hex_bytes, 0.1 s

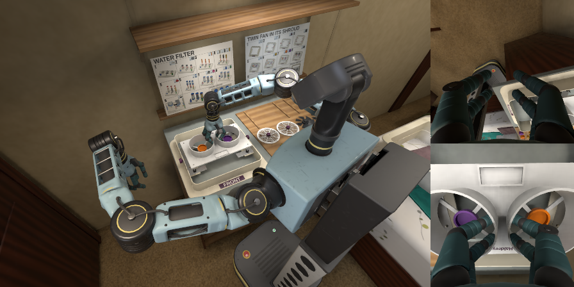R -45 709 721, 0 100 0, -92 0 -40, 21, tips 18 -18 129, 19 19 130, -19 19 130, -19 -18 130. L -334 651 444, 18 98 2, -10 0 100, 33, tips 18 25 131, 19 -25 131, -19 -25 131, -19 25 131. Base. Camera 828, -4 72 70, 100 6 0

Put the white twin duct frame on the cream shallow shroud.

7FA7FC806800800800F2D800800800800800800800800800800800800800800800800800800B53800800800800800800800800800800800800800800800
